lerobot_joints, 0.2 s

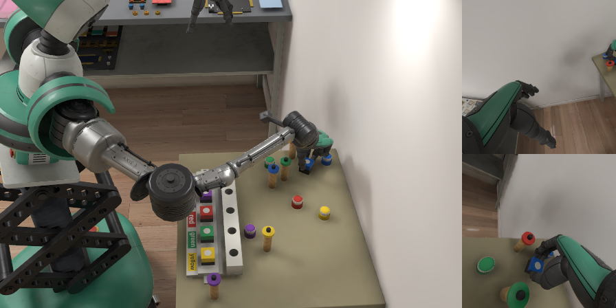R joints 85 66 -63 81 93 -60 -20, 638 -368 32, 1 1 -100, 87 50 1, 24, tips 15 25 125, 26 63 125, 7 65 125, -10 43 56, -22 42 51. L joints 135 21 -79 95 83 -98 73, 512 -16 288, 0 0 -100, -100 0 0, 96, tips 15 12 123, 21 -106 124, 4 -106 125, -13 -107 122, -28 -104 102. Torso joints 131. Base. Camera 27 -1178 960, 32 67 -67, 91 -42 1
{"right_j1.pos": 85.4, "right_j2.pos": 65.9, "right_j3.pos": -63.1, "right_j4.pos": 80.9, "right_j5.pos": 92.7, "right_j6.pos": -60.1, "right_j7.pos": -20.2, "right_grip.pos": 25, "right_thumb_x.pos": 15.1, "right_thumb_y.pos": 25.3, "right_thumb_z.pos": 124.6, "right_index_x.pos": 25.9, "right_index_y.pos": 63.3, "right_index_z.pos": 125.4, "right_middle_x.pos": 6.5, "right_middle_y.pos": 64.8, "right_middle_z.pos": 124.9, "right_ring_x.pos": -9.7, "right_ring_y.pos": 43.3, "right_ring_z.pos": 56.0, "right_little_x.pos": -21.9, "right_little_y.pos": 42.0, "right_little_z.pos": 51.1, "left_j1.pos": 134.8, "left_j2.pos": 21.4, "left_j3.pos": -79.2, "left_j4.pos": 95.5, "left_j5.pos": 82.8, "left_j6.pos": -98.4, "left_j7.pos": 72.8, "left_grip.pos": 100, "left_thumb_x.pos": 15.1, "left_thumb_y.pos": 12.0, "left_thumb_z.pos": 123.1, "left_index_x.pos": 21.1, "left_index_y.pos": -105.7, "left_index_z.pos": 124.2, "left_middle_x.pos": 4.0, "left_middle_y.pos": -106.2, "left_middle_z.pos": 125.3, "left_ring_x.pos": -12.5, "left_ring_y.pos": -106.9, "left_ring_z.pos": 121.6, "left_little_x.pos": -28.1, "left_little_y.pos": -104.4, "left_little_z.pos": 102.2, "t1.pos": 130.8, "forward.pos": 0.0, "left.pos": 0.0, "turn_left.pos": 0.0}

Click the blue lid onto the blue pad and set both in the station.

{"right_j1.pos": 83.7, "right_j2.pos": 65.7, "right_j3.pos": -63.5, "right_j4.pos": 80.2, "right_j5.pos": 92.9, "right_j6.pos": -58.7, "right_j7.pos": -21.2, "right_grip.pos": 9, "right_thumb_x.pos": 20.3, "right_thumb_y.pos": 64.3, "right_thumb_z.pos": 107.7, "right_index_x.pos": 21.0, "right_index_y.pos": 42.1, "right_index_z.pos": 116.8, "right_middle_x.pos": 5.4, "right_middle_y.pos": 46.5, "right_middle_z.pos": 116.7, "right_ring_x.pos": -9.8, "right_ring_y.pos": 43.6, "right_ring_z.pos": 55.6, "right_little_x.pos": -21.6, "right_little_y.pos": 42.0, "right_little_z.pos": 51.1, "left_j1.pos": 134.7, "left_j2.pos": 21.0, "left_j3.pos": -79.3, "left_j4.pos": 94.9, "left_j5.pos": 82.7, "left_j6.pos": -98.3, "left_j7.pos": 72.6, "left_grip.pos": 100, "left_thumb_x.pos": 15.1, "left_thumb_y.pos": 12.0, "left_thumb_z.pos": 123.1, "left_index_x.pos": 21.1, "left_index_y.pos": -105.7, "left_index_z.pos": 124.2, "left_middle_x.pos": 4.0, "left_middle_y.pos": -106.2, "left_middle_z.pos": 125.3, "left_ring_x.pos": -12.5, "left_ring_y.pos": -106.9, "left_ring_z.pos": 121.6, "left_little_x.pos": -28.1, "left_little_y.pos": -104.4, "left_little_z.pos": 102.2, "t1.pos": 130.1, "forward.pos": 0.1, "left.pos": 0.0, "turn_left.pos": 0.0}
